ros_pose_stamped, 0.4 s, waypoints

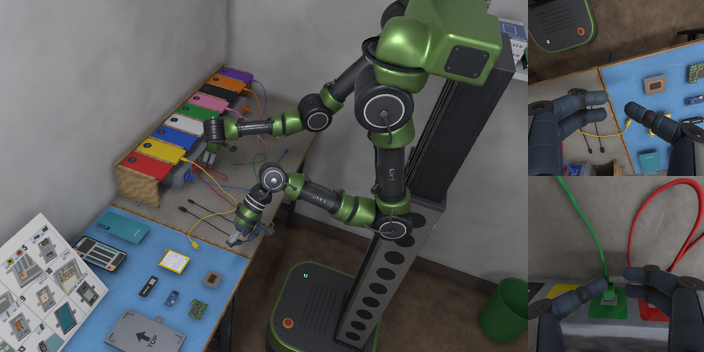R 620 -36 32, 20 -3 -98, -12 99 -5, 17, tips 0 -18 130, 12 16 131, -12 16 131. L 326 331 122, 8 1 -100, 34 94 4, 18, tips 0 18 129, 12 -17 131, -12 -17 131. Base. Camera 82 1015 1063, 21 -70 -68, -93 -36 9
right_pose: {position: {x: 0.6204, y: -0.0358, z: 0.0319}, orientation: {x: -0.065, y: 0.993, z: -0.021, w: 0.099}}
right_gripper: {position: 0.0172}
right_thumb: {thumb_x: 0.0000, thumb_y: -0.0183, thumb_z: 0.1300}
right_index: {index_x: 0.0115, index_y: 0.0157, index_z: 0.1309}
right_middle: {middle_x: -0.0115, middle_y: 0.0162, middle_z: 0.1306}
left_pose: {position: {x: 0.3261, y: 0.3313, z: 0.1224}, orientation: {x: 0.175, y: 0.984, z: 0.011, w: 0.038}}
left_gripper: {position: 0.0185}
left_thumb: {thumb_x: 0.0000, thumb_y: 0.0182, thumb_z: 0.1292}
left_index: {index_x: 0.0115, index_y: -0.0173, index_z: 0.1307}
left_middle: {middle_x: -0.0115, middle_y: -0.0175, middle_z: 0.1309}
base: {forward: 0.0000, left: 0.0000, turn_left: 0.000}

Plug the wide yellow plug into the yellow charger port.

right_pose: {position: {x: 0.6326, y: -0.0311, z: 0.0354}, orientation: {x: -0.066, y: 0.992, z: -0.019, w: 0.104}}
right_gripper: {position: 0.0148}
right_thumb: {thumb_x: 0.0000, thumb_y: -0.0158, thumb_z: 0.1294}
right_index: {index_x: 0.0115, index_y: 0.0149, index_z: 0.1309}
right_middle: {middle_x: -0.0115, middle_y: 0.0158, middle_z: 0.1308}
left_pose: {position: {x: 0.3272, y: 0.3313, z: 0.1219}, orientation: {x: 0.179, y: 0.983, z: 0.011, w: 0.038}}
left_gripper: {position: 0.0183}
left_thumb: {thumb_x: 0.0000, thumb_y: 0.0183, thumb_z: 0.1291}
left_index: {index_x: 0.0115, index_y: -0.0166, index_z: 0.1308}
left_middle: {middle_x: -0.0115, middle_y: -0.0167, middle_z: 0.1310}
base: {forward: 0.0001, left: 0.0000, turn_left: 0.000}
